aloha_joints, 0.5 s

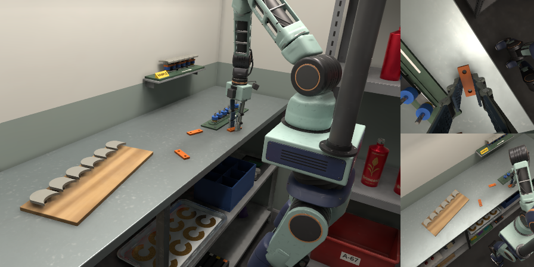R joints 13 45 -32 113 42 34 36, 381 -283 23, 1 0 -100, -94 33 -1, 23. Torso joints 419. Base. Camera -156 963 531, 46 -80 -38, -86 -51 6
[0.234, 0.782, -0.553, 1.966, 0.729, 0.597, 0.630, 0.17, 0.419, 0.000, 0.000, 0.000]

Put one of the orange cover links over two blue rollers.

[0.193, 0.686, -0.649, 1.894, 0.593, 0.763, 0.666, 0.08, 0.418, 0.000, 0.000, 0.000]
